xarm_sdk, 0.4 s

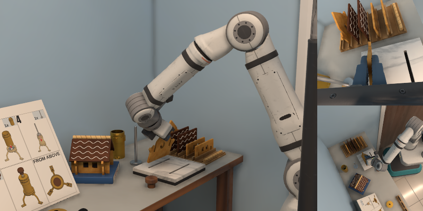R 528 140 121, 45 -66 -60, -89 -32 -32, 6. Camera -738 961 568, 82 -52 -22, -53 -85 -1
arm.set_servo_cartesian([527.6, 139.8, 120.7, -152.0, -47.5, -91.7])
arm.set_gripper_position(45)

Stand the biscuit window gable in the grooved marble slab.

arm.set_servo_cartesian([527.4, 137.4, 108.9, -152.7, -47.4, -91.2])
arm.set_gripper_position(55)
